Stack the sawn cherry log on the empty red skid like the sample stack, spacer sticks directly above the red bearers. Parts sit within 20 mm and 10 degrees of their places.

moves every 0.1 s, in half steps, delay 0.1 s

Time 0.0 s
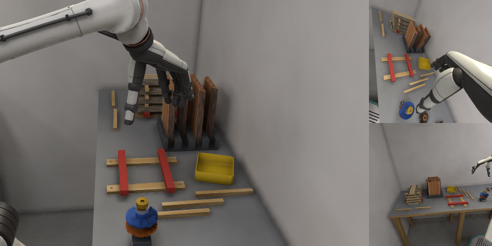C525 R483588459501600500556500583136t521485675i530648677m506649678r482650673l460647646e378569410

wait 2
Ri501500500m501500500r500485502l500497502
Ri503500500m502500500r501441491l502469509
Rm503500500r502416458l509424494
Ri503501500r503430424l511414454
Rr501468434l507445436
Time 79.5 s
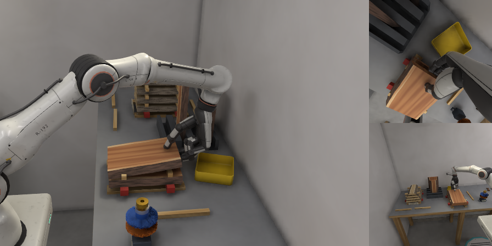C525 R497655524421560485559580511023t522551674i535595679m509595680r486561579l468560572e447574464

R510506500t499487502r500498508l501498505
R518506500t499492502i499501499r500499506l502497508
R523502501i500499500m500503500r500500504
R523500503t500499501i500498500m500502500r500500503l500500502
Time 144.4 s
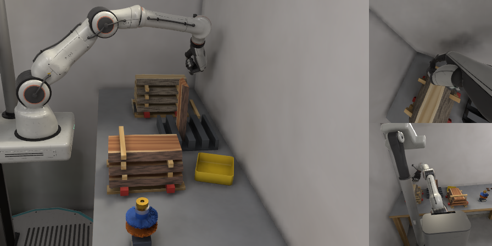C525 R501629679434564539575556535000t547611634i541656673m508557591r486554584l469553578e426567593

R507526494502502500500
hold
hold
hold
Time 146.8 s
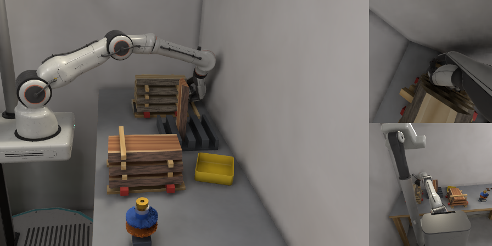C525 R503664685426558533567564537000t547611634i541656673m508557591r486554584l469553578e438588601

R506498472
R506496472
R506496472500502498500
R507498474
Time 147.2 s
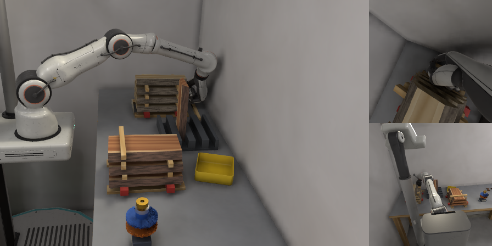C525 R505664679426558534567564537000t547611634i541656673m508557591r486554584l469553578e439586598

R507498474
R505500474
R504496479
R501496485
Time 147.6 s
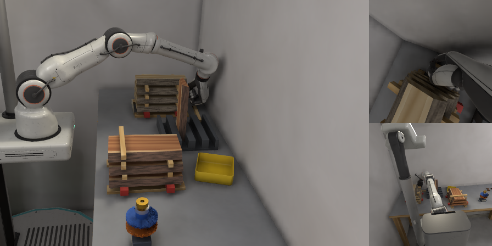C525 R506665674427559534568564536000t547611634i541656673m508557591r486554584l469553578e439584596

R499496494
R497488505
R494476510502500500500
R495458505
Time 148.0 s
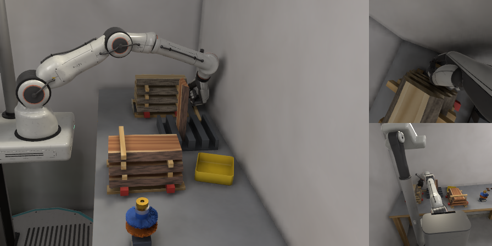C525 R507664673427559534568564536000t547611634i541656673m508557591r486554584l469553578e439584595

R496444499
R496434493502500498500
R496428491504500499500
R497422486503502497500
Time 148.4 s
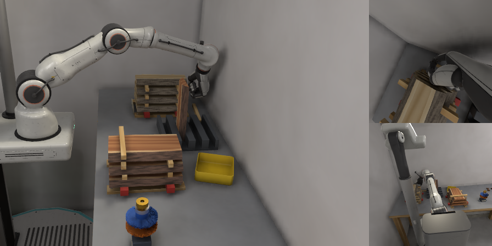C525 R506653674427559535569563537000t547611634i541656673m508557591r486554584l469553578e436580594

R498420482
R498420480501502496500
R498426480
R497442484502500498500
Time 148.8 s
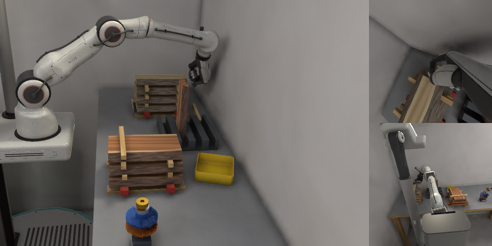C525 R506636671430560537571560536000t547611634i541656673m508557591r486554584l469553578e432572591

R498462490
R497480495502500500500
hold
hold
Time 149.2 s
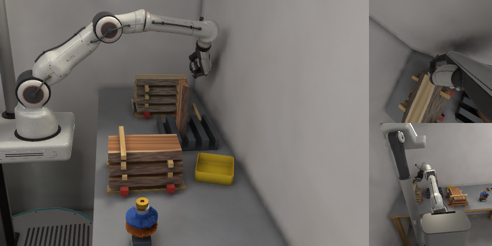C525 R506627669431561538572559536000t547611634i541656673m508557591r486554584l469553578e430569590

hold
hold
hold
R497496497
R497496495
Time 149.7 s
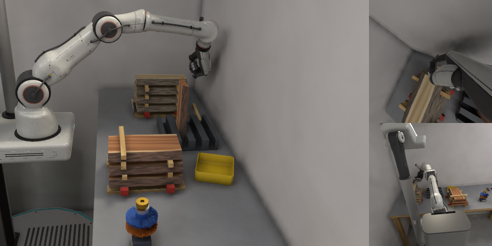C525 R506628669431561538572559537000t547611634i541656673m508557591r486554584l469553578e430569590

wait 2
R498498498
hold
R494494491499500496500
R487486478496500493500
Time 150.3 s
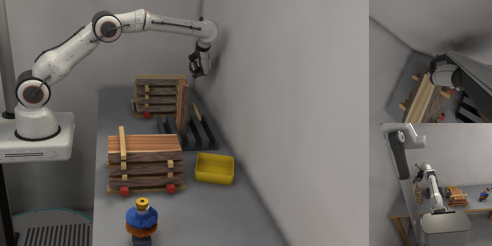C525 R505627668431561538572559537000t547611634i541656673m508557591r486554584l469553578e430569589

R477480460493502487500
R468480439487502480500
R459486427486502474500
R459498427486502472500
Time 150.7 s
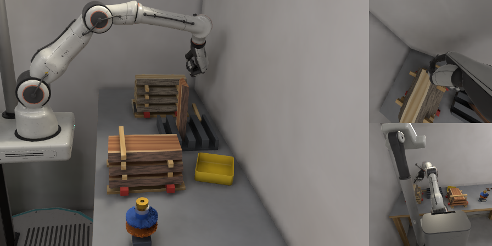C525 R501625660437569536578554533000t547611634i541656673m508557591r486554584l469553578e420558585

R464508438487500476500
R474510455488500484500
R486506472492500492500
hold
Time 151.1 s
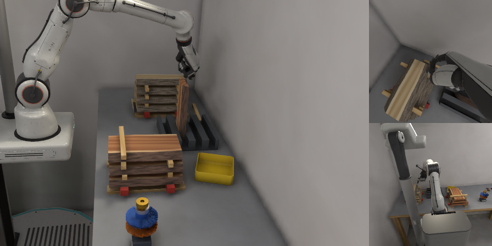C525 R495627647450581531586543527000t547611634i541656673m508557591r486554584l469553578e403546579

hold
hold
hold
R498498498t500497503i500499500m500500501
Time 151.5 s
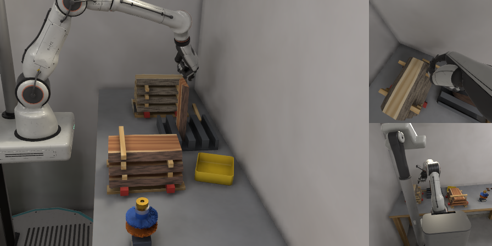C525 R494627646451582529587542527000t547611634i541656673m508557591r486554584l469553578e402546578

Rt498478522i498498502m500497517
Rt490434543i495495503m499514557r500500502l500500501
R498498498t484397539i494494504m500559580r500502507l501501503
Rt482408520i495494503m501590564l502501504
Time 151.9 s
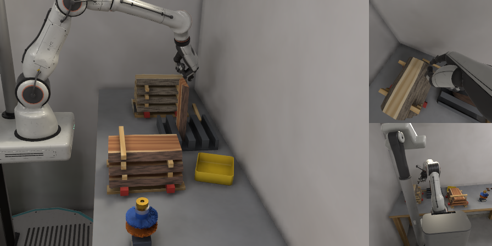C525 R494627646451582529587542527000t545587658i539655674m508554614r486554584l469553578e402546578

Rt483435499m502576529r500501505
Rm502539504r500501502l501500502
Rt494486496m501513499r500501502l500501502
hold
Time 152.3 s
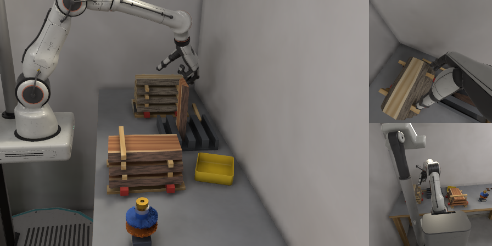C525 R494627646451582529587542527136t523489677i534648677m509645679r486555591l470554582e402546578

Rr500501502
Rl500501501
hold
hold
hold
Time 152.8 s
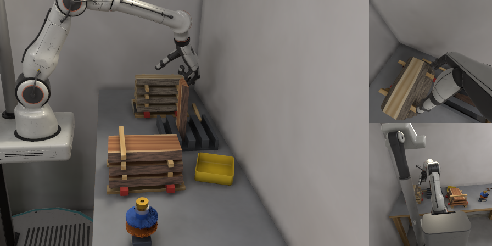C525 R494627646451582529587542527136t521484675i534647678m509649678r486557593l470556584e402546578

hold
R503498497499500494500t500506501i500499500m500498500
R509498496496500491500t500512501i500493500m500493500
R511498495494500489500t500517501i500489500m500487500
R513498495493502487500t500514500i500491499m500487500
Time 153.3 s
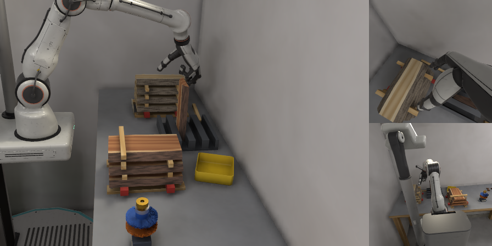C525 R496627645455585527588539526128t521493676i533641679m509644678r486557593l470556584e401545578

R513498493493502485500t500514500i500491499m500487500
R513498493493502485500t500514500i500488500m500488500
R513498495493500485500t500516500i500487500m500488500
R515498495493500485500t500513500i500487500m500488500
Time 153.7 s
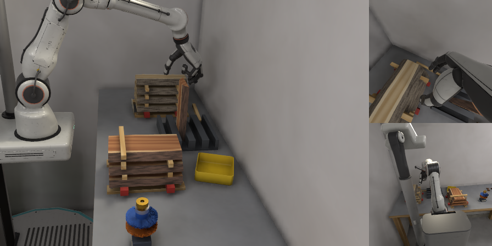C525 R500628644464590523592531523094t521512676i533627678m509627678r486557593l470556584e399545579

R513500495493502487500t500511500i500487500m500488500
R513500495493502487500t500509500i500488500m500488500
R513498495493502485500t500508500i500488500m500488500
R513498495493500485500t500508500i500488500m500488500
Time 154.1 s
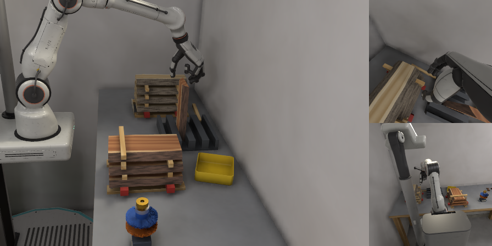C525 R504628643473595518595523521064t521526676i533610678m509612678r486557593l470556584e398544579

R513498495493500485500t500508500i500488500m500488500
R513498493493502485500t500508500i500489500m500488500
R513498493493502485500t500508500i500496500m500490500
R513500495493502487500t500502500i500495500m500495500
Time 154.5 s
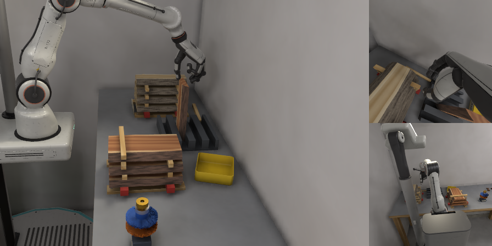C525 R508628642484598513597514519039t521536676i533596678m509597678r486557593l470556584e396543579

R513500495493502487500t500502500m500497500
R513500495493500485500t500499500i501500500m500499500
R513500495493500485500t500504499i500500499m500498499r500500499l501500499
R513500495493502485500t500501500i500499500m500499500r500500501l501500500
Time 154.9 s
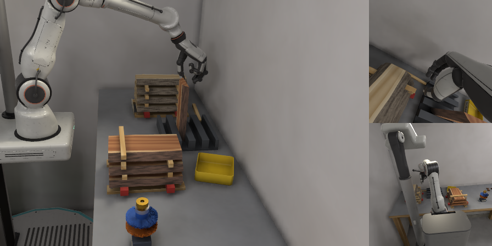C525 R512629641494600507598505518034t521538676i534594678m509592678r486557593l470556584e395543580

R513500495493502485500i500499500
R513502495493500487500t501503500i500498500m500498500r499501499l500500499
R513508495493500487500t501508498i499496499m500496498r500500496l500500496
R513512495493502487500t501500500i500501500m500501500r499500500l500500501
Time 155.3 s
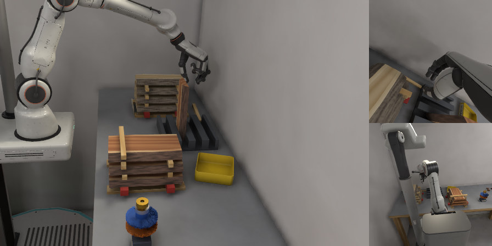C525 R516630640503600502598496517029t521541676i534592678m509591677r486557593l470556584e394543580

R514520497494502489500t500501500i500499500m500501500r500500501l500500501
R514526497496500491500t499497502i501502501m500503502r500500503l500500503
R512530497496500493500
R508528498
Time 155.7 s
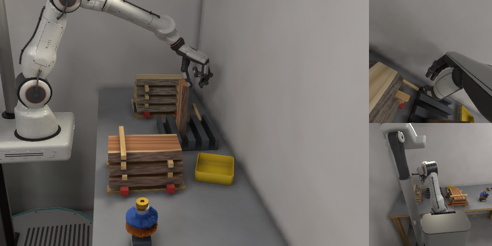C525 R520635640511599498598490517029t522542677i534592678m509592678r486557594l470556584e395544582

R506526499499500496500t500499500
R505526497
R505526497
R504526499
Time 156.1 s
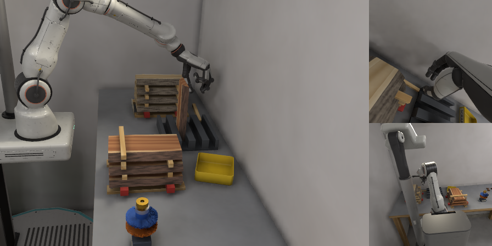C525 R522641640513599497598488517030t521541677i534592678m509592678r486557594l470555585e398545583

R504526499
R504526499
R504526499
R504526499
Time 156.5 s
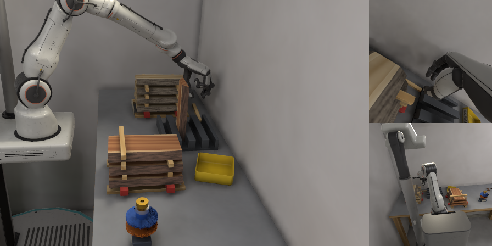C525 R523647640513599497598488517030t521541677i534592678m509592678r486557594l470555585e401546585

R504526499
R504524499
R502524498
R502526498
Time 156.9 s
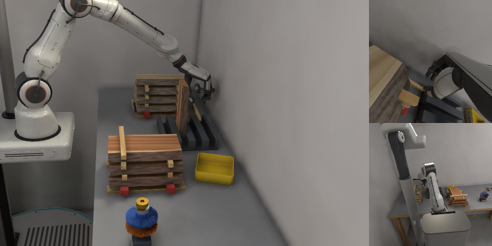C525 R524653640513599497598488517030t521541677i534592678m509592678r486557594l470555585e404548586

R502528500
R504526499
R502524498
R502520498
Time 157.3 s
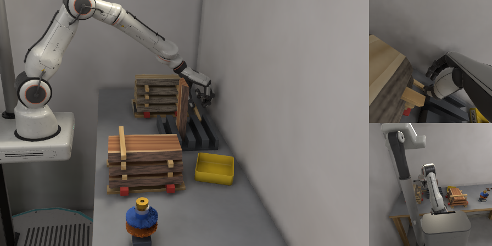C525 R525660641513599497598488517030t521541677i534592678m509592678r486557594l470555585e406550588

R500512498
hold
hold
hold
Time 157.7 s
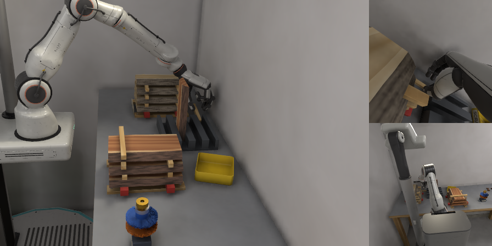C525 R525662641513599497598488517030t521540677i534592678m509592678r486557594l470555585e408551588

hold
R502508500
R502520500
R502528498500502500500
R502526498
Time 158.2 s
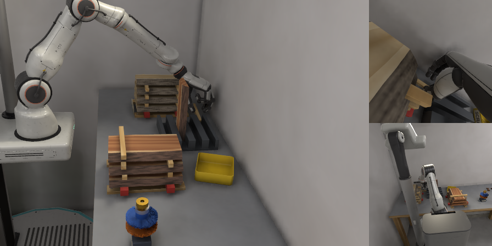C525 R526665641513599497598488517030t521540677i534592678m509592678r486557594l470555585e409552589

R502524498
R500520498
R500518498
R498518498
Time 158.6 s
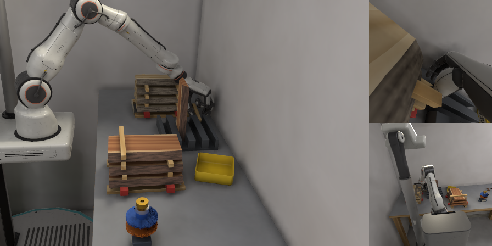C525 R526671641513599497598488516030t521540677i534592678m509592678r486557594l470555585e412554590

R498516498498500500500
R498514498498500502500
R500506498499500504500
R497502497499500506500
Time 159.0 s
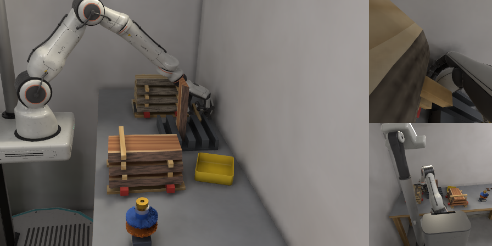C525 R526675641511599496598489516030t521541677i534592678m509592678r486557594l470555585e413555591

R497500497500500508500
R498500498500500508500
R498500498498500509500
R496500499498500509500
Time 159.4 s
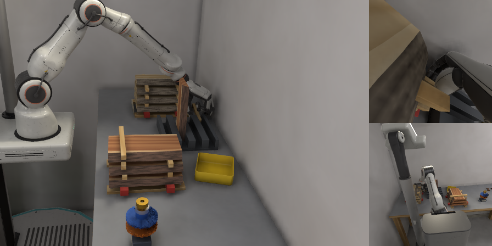C525 R526675641505600495599495516030t521541677i534592678m509592678r486557594l470555585e415556591

R498502498499500506500
R497504497
R497504497500502502500
hold
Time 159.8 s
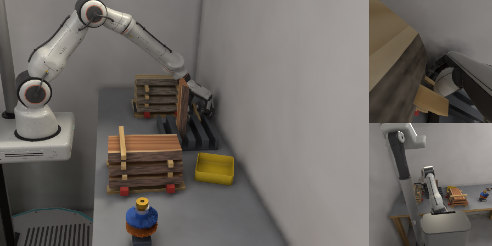C525 R525675641502600495599499516030t521541677i534592678m509592678r486557594l470555585e416557592

Ri499499500
hold
Rt500503500i500497500m500496500
Rt500506500i500495500m500494500
Rm500494500
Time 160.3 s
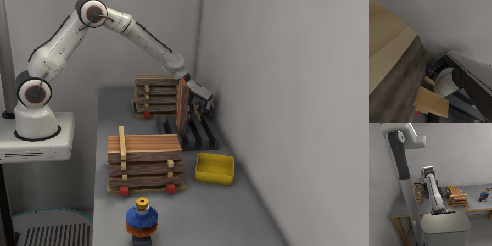C525 R525675641501600495599499515028t521542677i534592678m509590679r486557594l470555585e416557592

Rt500505500i500494500m500494500
Rt500505500i500494500m500494500
Rt500505500i500493500m500494500
Rt500502500i500493499m500497499
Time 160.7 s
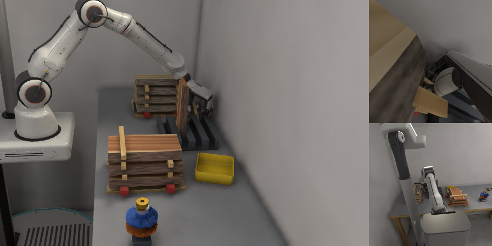C525 R525675641501600495599499515016t521548677i534587679m509583679r486557594l470555585e416557592

Rt500500499i500492499m500499499
Rt500504499i499497499m500496498
Rt501509498i499497499m500495499r500501498l501500498
Rt501514497i498496499m499494498r500500496l501501496
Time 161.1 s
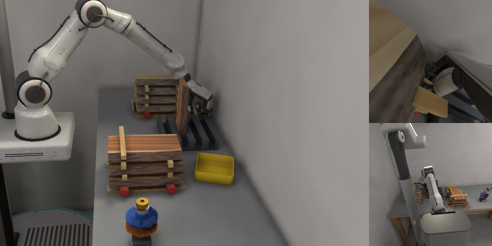C525 R525675641501600495599499515013t521548677i534582679m509581678r486557594l470555585e416557592

Ri499495498r500500496
R497502497m499494497r500500496l501501496
R495488497m500493497r500500496l501501496
R496468499r500500496
